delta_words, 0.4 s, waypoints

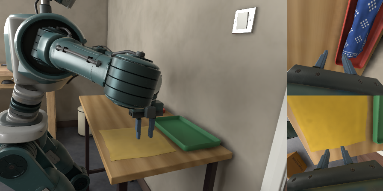R 23 300 631, 1 100 -1, 93 0 36, 36. L 5 303 1103, 0 100 1, 93 0 37, 46. Base. Camera 376, 2 24 97, 100 -7 0

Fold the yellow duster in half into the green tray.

R right 3 down 11 L left 21 down 10 near 114 close 3 B500500500
